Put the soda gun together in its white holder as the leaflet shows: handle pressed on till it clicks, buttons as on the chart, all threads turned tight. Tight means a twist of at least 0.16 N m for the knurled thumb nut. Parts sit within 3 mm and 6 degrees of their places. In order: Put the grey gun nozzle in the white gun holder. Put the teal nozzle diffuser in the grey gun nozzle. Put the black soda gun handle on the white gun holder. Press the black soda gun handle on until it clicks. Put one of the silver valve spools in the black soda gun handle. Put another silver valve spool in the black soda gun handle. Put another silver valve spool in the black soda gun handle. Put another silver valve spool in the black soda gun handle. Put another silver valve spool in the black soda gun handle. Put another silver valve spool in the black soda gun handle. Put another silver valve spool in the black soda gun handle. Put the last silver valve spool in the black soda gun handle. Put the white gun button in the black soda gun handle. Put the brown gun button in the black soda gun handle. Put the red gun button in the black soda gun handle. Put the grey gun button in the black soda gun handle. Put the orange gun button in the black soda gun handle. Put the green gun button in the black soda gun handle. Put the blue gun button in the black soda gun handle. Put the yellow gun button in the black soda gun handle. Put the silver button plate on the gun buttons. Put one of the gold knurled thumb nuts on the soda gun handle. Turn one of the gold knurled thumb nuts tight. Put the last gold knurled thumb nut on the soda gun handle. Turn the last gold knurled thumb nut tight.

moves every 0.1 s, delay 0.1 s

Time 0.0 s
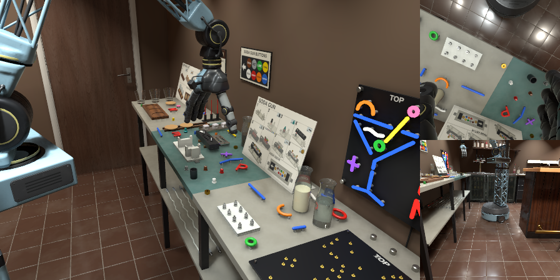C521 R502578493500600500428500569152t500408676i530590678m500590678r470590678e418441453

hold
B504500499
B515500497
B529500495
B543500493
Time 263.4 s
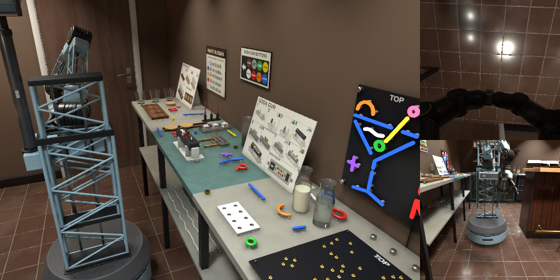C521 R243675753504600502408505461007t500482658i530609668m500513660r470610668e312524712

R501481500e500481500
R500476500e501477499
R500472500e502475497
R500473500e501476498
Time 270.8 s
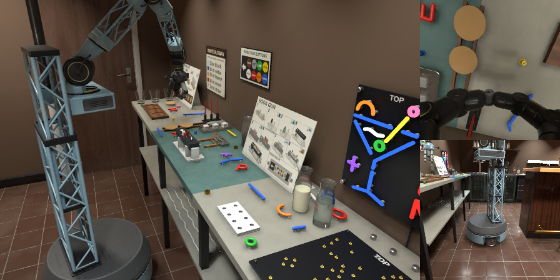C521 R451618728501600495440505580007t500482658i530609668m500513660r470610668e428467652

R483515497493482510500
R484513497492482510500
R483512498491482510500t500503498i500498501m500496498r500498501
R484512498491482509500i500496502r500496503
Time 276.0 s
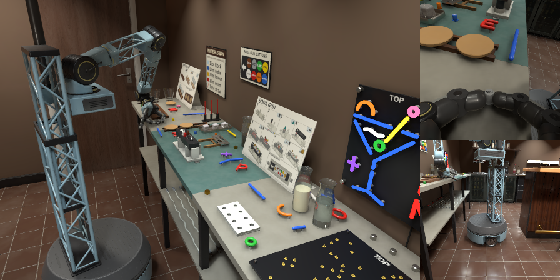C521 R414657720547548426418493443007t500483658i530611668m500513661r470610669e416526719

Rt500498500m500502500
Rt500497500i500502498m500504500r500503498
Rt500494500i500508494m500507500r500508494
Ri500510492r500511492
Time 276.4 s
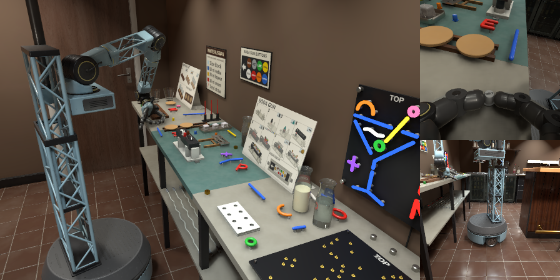C521 R414657720547548426418493443014t500480658i530613666m500517661r470613667e416526719

Ri500509493r500510492
Ri500507495r500507494
Rm500501499r500503497
Ri500502498r500505496
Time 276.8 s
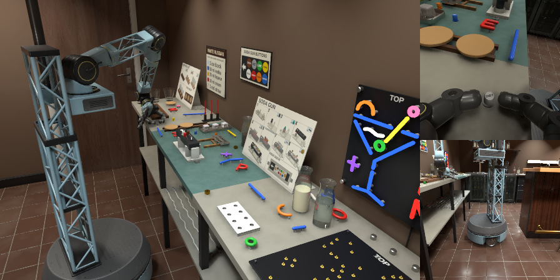C521 R414657720547548426418493443021t500476658i530624658m500521661r470620661e416526719

hold
Ri500501499
Rr500501499
hold
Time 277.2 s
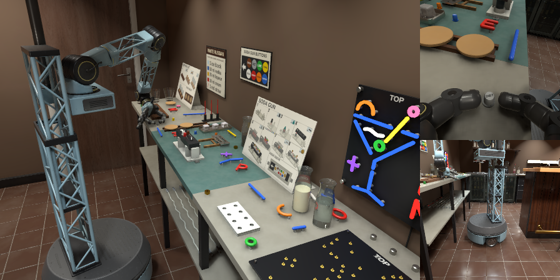C521 R414657720547548426418493443022t500476658i530625656m500521660r470625657e416526719

hold
R500495500505505503500t500502499i500499501m500498499e512491488
R501490500509510505500t500503498i500495505m500496498r500496503e522481476
R504489499514514507500t500501500i500499500m500499500r500499500
R503493498517516507500t500502499i500497503m500497499r500497502
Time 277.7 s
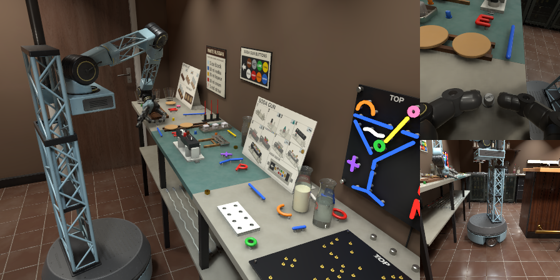C521 R414655720536559427412494452018t500478657i530622659m500519659r470622659e423520711

R503494499518518507500t500500501i500503498m500502501r500503498
R503495498519518506500
R503495499520518505500m500502501
R502495498520518504500
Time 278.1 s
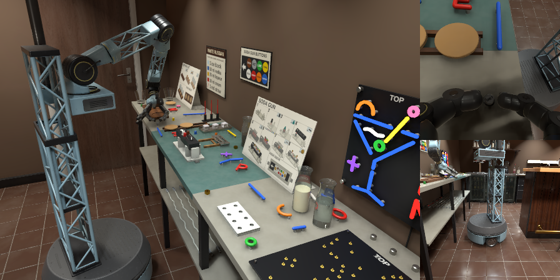C521 R415653720514578439404497474019t500478658i530623658m500520659r470625657e434509695

R502495498520518503500i500502498e523476451
R502496498520518502500
R502496498520519501500
R500496498521518500500
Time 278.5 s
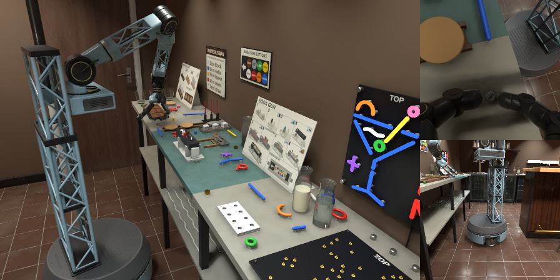C521 R415652720499592462400499499020t500477658i530623659m500521660r470625657e441499677

R500497498521518498500
R500497498520518497500
R499497499519517496500
R498497499518516495500
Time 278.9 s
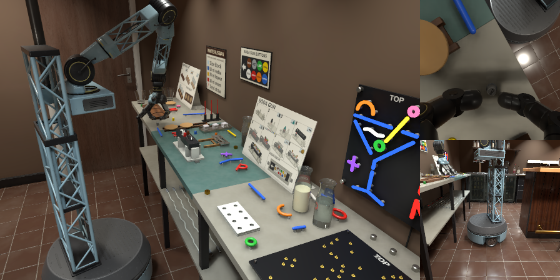C521 R415651720498599489403500524020t500477658i530623659m500521660r470625657e439487666

R497498499512511496500e478474503
R499499499
hold
hold
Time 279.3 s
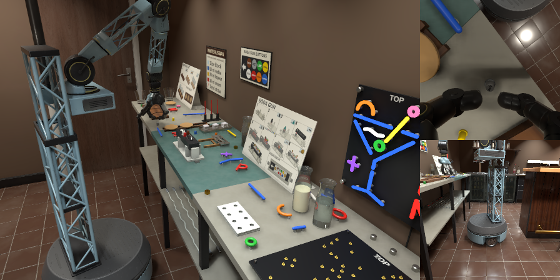C521 R414650720500600499406501533020t500477658i530623659m500521660r470625657e433480666

R499507500
R498515501
R498518502
R499514501
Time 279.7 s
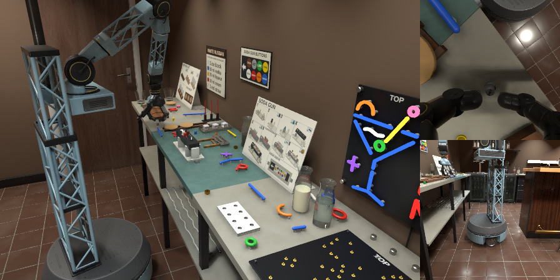C521 R414655720500600499406500533020t500477658i530623659m500521660r470625657e434484670

R500508499501500500500
hold
hold
hold
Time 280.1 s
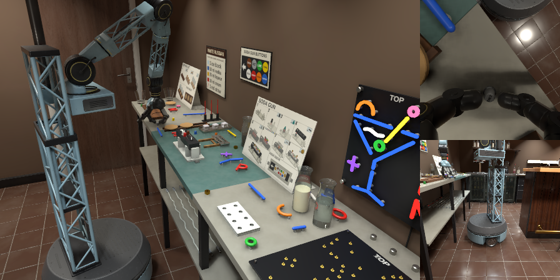C521 R414657720500600500406500533020t500477658i530623659m500521660r470625657e434485671

hold
hold
R500499501
hold
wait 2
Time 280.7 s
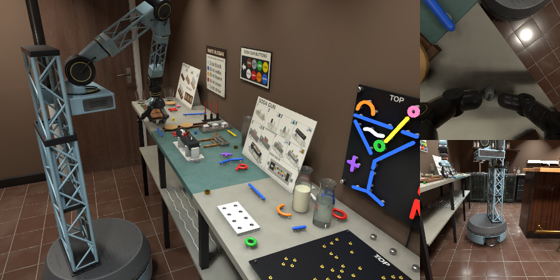C521 R414657720500600500406500533020t500477658i530623659m500520660r470625657e434485671

Rt500504500i500502498m500497500
Rt500505500m500495500
hold
Rt500504500m500495500
Rt500503500m500495500
Rt500503500
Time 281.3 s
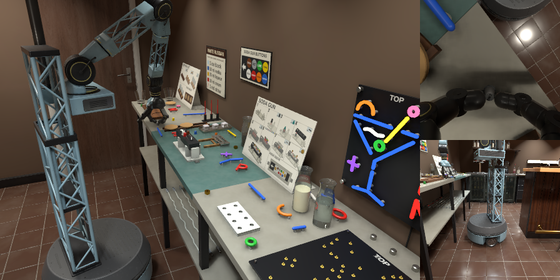C521 R414657720500600500406500533009t500482658i530622659m500515660r470625657e434485671

Rt500499499m500499499
Rt500501498i500500499m500497498r500498502
Ri500497503m500496497r500494505
Rt500503498i500495504m500496498r500492507
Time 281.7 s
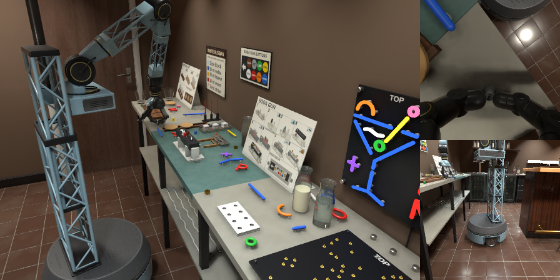C521 R414657720500600500406500533008t500483657i530619662m500514659r470623659e434485671

Rt500503499i500495504m500495498r500492507
Ri500494505r500492506
Ri500492506r500493505
R502493499i500494504r500493505
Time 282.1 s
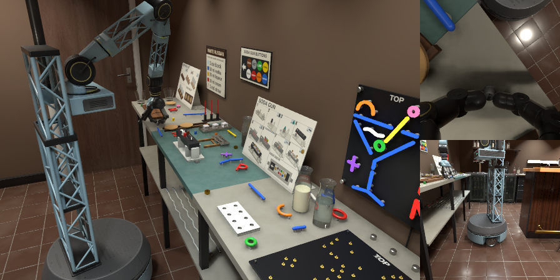C521 R414657720500600500406500533007t500483658i530613667m500514660r470613667e434485671

R504481496t500504499i500496503r500493505
R512471489500504500500
R522470480500510500500
R533475470500515501500i500501499m500494497r500501499
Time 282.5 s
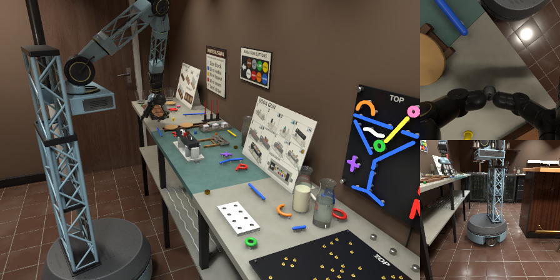C521 R420646715500600500409500541007t500483658i530608671m500514660r470606672e433477661

R543483461500520501500
R547487454500523500500e505487452
R545489450499526500500r500497501
R541489446499527500500r500495503
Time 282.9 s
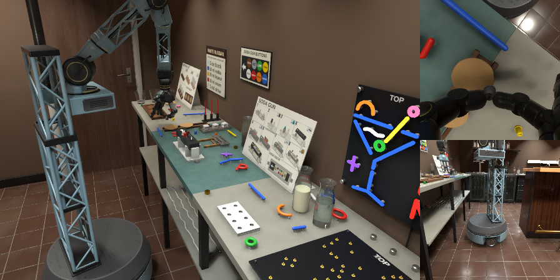C521 R436641699500600500425500566007t500483658i530604673m500514660r470607671e434471642

R538489444500528500500
R535488442500529500500r500494503
R534488441500530500500r500497502e491489457
R533488441499530500500e490490458
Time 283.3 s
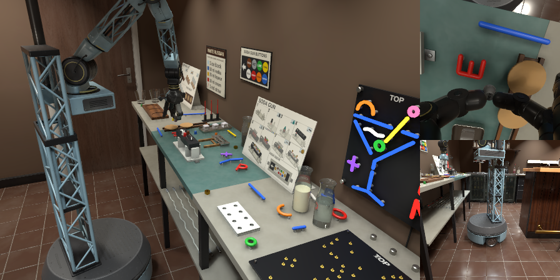C521 R452636675500600501458499591007t500483658i530603673m500514660r470600674e431465624

R533489441499530500500r500498501
R531489440500529500500r500500499
R529489439500528500500
R525488437499526500500r500499500
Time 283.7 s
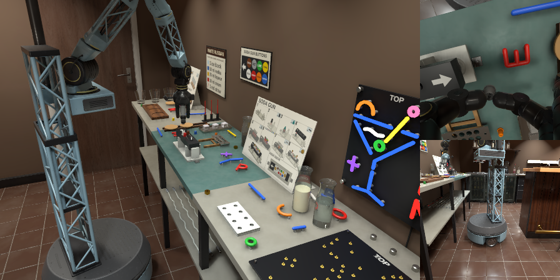C521 R465632651500600501499499600007t500483658i530603673m500514660r470600674e427462607

R519488437499525500500r500495502
R514491441500522500500e485495468
R511494446500518500500e488498470
R509501457499512500500
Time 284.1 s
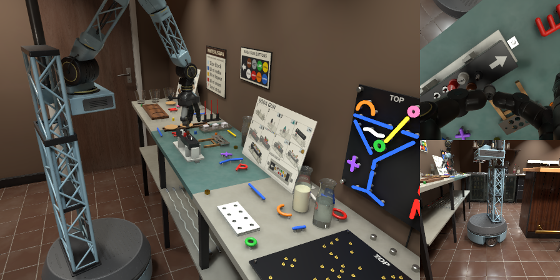C521 R472628627500600501530499595007t500483658i530603673m500514660r470595676e421460594

R506507471499507500500
R503509485
R502505493
R500502497
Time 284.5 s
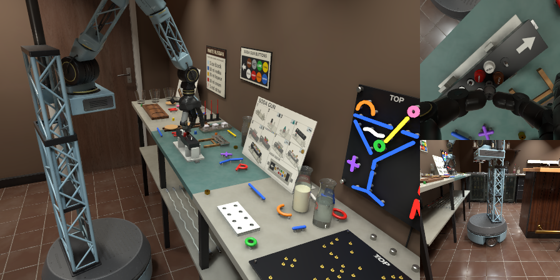C521 R473630618500600500536500593007t500483658i530603673m500514660r470595676e421462590

hold
hold
R500499501
hold
hold
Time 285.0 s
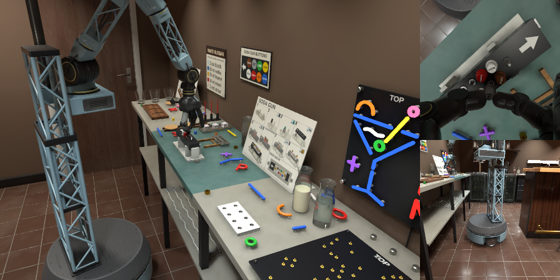C521 R473630618500600500536500593007t500483658i530603673m500514660r470595676e421461590

R500500501
hold
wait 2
R500501500
R499503500
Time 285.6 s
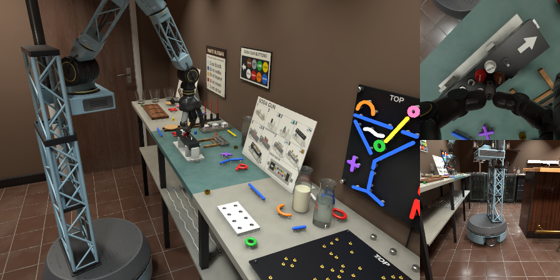C521 R473630618500600500536500593007t500483658i530603673m500514660r470595676e422461591

R499505501
R499506501
R500506501
R500505500
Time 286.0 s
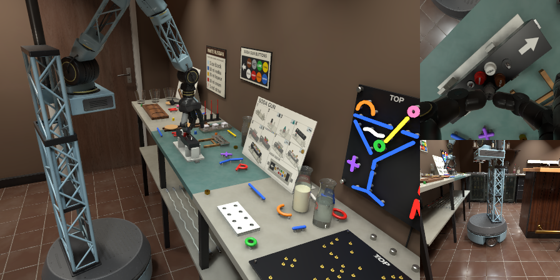C521 R473632618500600500536500593007t500483658i530603673m500514660r470595676e423463591

R500504500
R499504500
R500505500
hold
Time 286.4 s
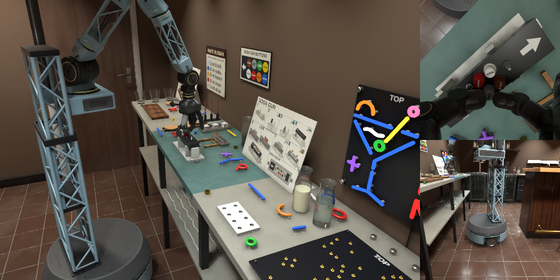C521 R473634619500600500536500593007t500483658i530603673m500514660r470595676e425464592

R500501500
hold
hold
hold
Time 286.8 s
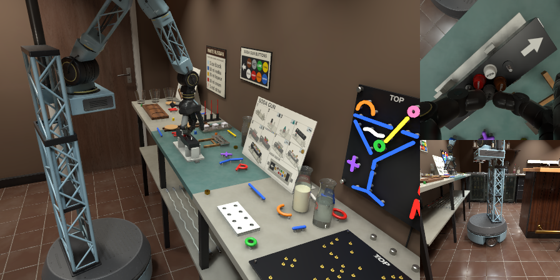C521 R473635619500600500536500593007t500483658i530603673m500514660r470595676e425464592

hold
hold
R500501499
hold
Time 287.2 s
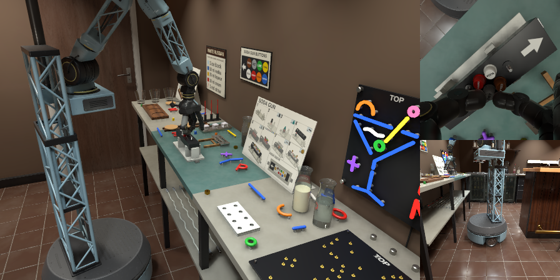C521 R473635619500600500536500593007t500483658i530603673m500514660r470595676e425464592

hold
hold
hold
hold
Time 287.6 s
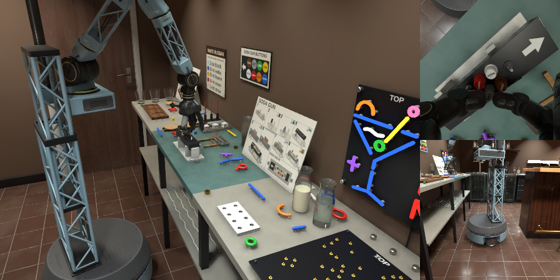C521 R473635618500600500536500593007t500483658i530603673m500514660r470595676e425464592

Rt500502498i500503498m500496498
Rt500501500i500501500m500499500
Rt500499500m500501500
hold
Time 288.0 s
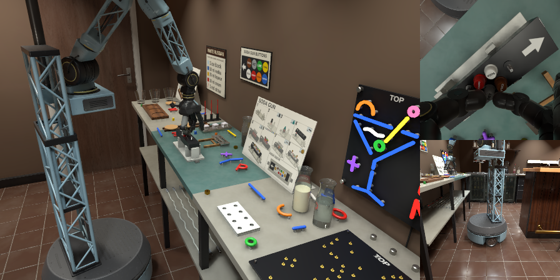C521 R473635618500600500536500593007t500483658i530603673m500514660r470595676e425464592

Rt500498500i500500501m500502500
Rt500498500i500498501m500502500
Rt500497500i500508495m500504500r500512494
Rm500503500r500520489
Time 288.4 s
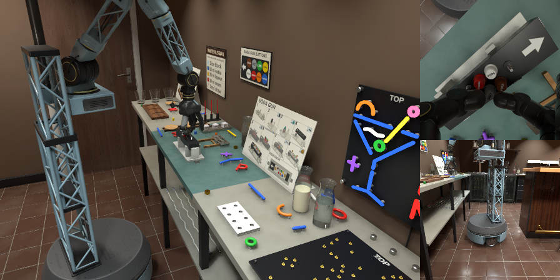C521 R473635618500600500536500593011t500481658i530601674m500516660r470595676e425464592

Ri500518488r500520488
Ri500511492r500516489
Rr500511491
Ri500509492r500508493
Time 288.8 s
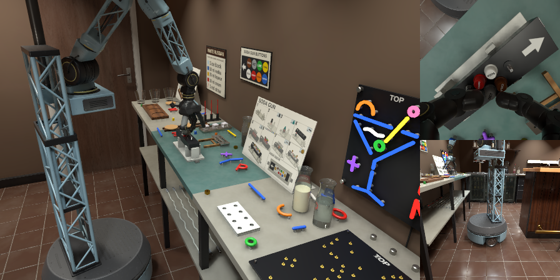C521 R473635618500600500536500593015t500480658i530616664m500518660r470618663e425464592

hold
hold
R507494504500496500500t500498500m500502500
R516489508500491500500
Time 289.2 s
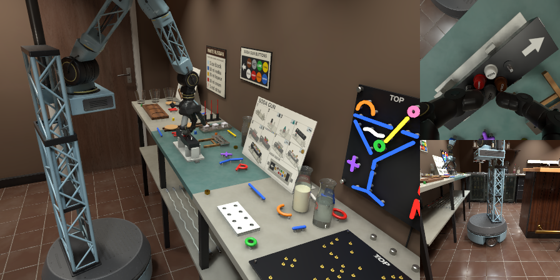C521 R473635618500600500536500593015t500479658i530624658m500518660r470624657e425464591

R526492512500482500500m500502500
R531501516500474500500r500501500
R532507519500469500500
R530508521500468500500e521525489
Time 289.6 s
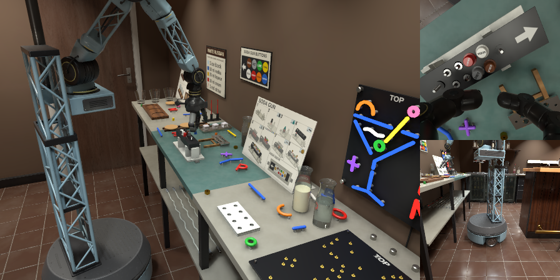C521 R484633624500600500507500600019t500478658i530624657m500520660r470625657e430470588

R525507522500469499500e519525490
R522507522500469499500e518523494
R520507523500468499500
R519507525500468500500
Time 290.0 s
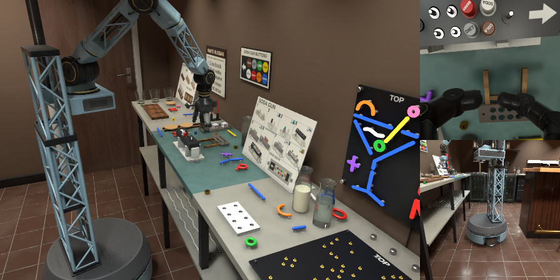C521 R494636633499600500462500592019t500478658i530624657m500520660r470625657e438480585

R517507525500469500500
R517507525500469499500
R516507526501468499500
R515507526501468499500
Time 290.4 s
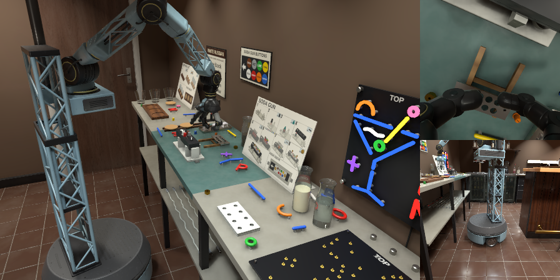C521 R501639643500600499425500566019t500478658i530624657m500520660r470625657e445490585

R514507526500469499500e515524501
R513507529500469499500
R510508531500468500500
R508508533500468500500
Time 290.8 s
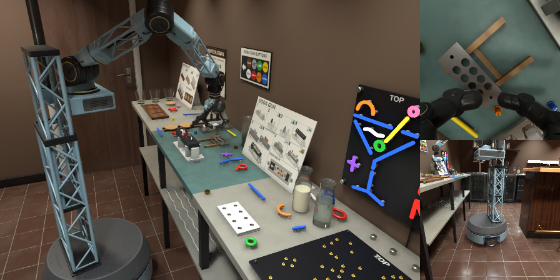C521 R507642655500600500403500525019t500478658i530624657m500520660r470625657e451500587

R505509537500469499500
R503511537500471499500
R501514530500479499500
R501515520500487500500e510518510
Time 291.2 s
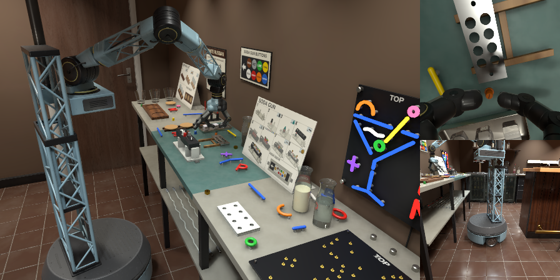C521 R509647670500600500402500482019t500478658i530624657m500520660r470625657e457508594

R500510509
R500504503
R500500500500500499500
hold
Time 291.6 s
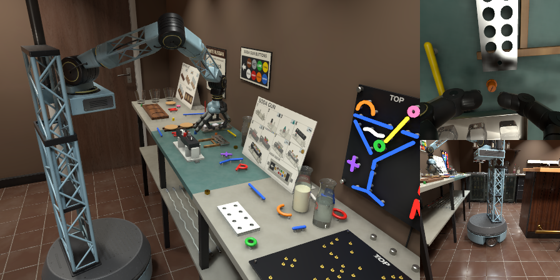C521 R509650673499600500403499475019t500478658i530624657m500520660r470625657e459511596

hold
R497507500
R495514500
R496517500
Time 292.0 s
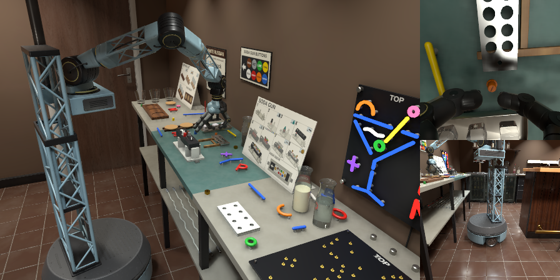C521 R508652673500600500403500474019t500478658i530624657m500520660r470625657e459512596

R498514500
R499508500
hold
hold
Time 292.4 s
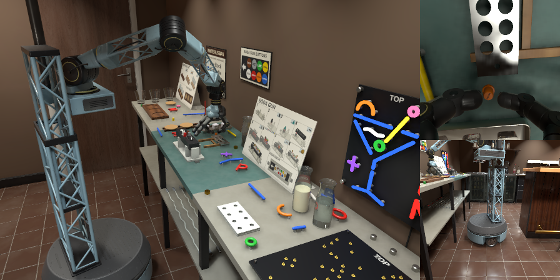C521 R508657673500600500403500474019t500478658i530624657m500520660r470625657e460514597

hold
Rt500504500m500496500
Rt500505500m500495500
Rt500505500m500495500
Rt500504500m500495500
Rt500503500m500495500
